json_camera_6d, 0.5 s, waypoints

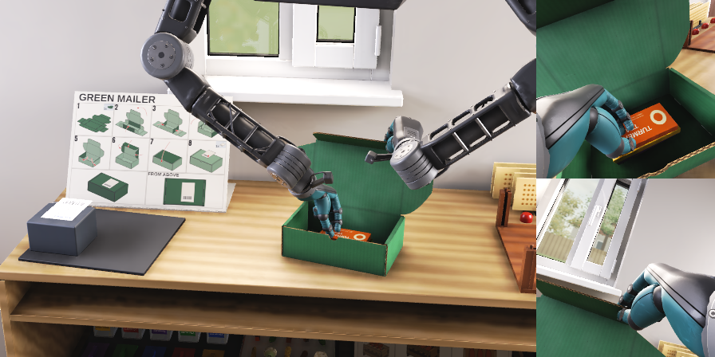R 272 -77 1789, -14 25 96, 26 -92 28, 0, tips 15 41 123, 24 53 126, 6 53 125, -10 42 57. L 147 116 1833, 25 93 28, -38 36 -85, 11, tips 15 -31 124, 23 -57 123, 6 -57 121, -10 -40 63. Base. Camera 867, 1 -92 -38
{"right": {"position": [0.272, -0.077, 1.789], "rotation": [-0.955, -0.291, -0.061, 0.263, -0.923, 0.282], "gripper": 0.000, "thumb": [0.015, 0.041, 0.123], "index": [0.024, 0.053, 0.126], "middle": [0.006, 0.053, 0.125], "ring": [-0.010, 0.042, 0.057]}, "left": {"position": [0.147, 0.116, 1.833], "rotation": [0.888, -0.109, -0.447, -0.384, 0.359, -0.851], "gripper": 0.011, "thumb": [0.015, -0.031, 0.124], "index": [0.023, -0.057, 0.123], "middle": [0.006, -0.057, 0.121], "ring": [-0.010, -0.040, 0.063]}, "base": [0.000, 0.000, 0.000]}

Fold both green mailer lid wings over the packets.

{"right": {"position": [0.289, -0.045, 1.845], "rotation": [-0.979, -0.188, -0.075, 0.183, -0.980, 0.078], "gripper": 0.000, "thumb": [0.021, 0.077, 0.102], "index": [0.018, 0.031, 0.116], "middle": [0.005, 0.034, 0.114], "ring": [-0.010, 0.043, 0.056]}, "left": {"position": [0.146, 0.119, 1.837], "rotation": [0.888, -0.109, -0.446, -0.383, 0.359, -0.851], "gripper": 0.000, "thumb": [0.016, -0.039, 0.122], "index": [0.023, -0.058, 0.124], "middle": [0.006, -0.057, 0.124], "ring": [-0.010, -0.041, 0.058]}, "base": [0.000, 0.000, 0.000]}
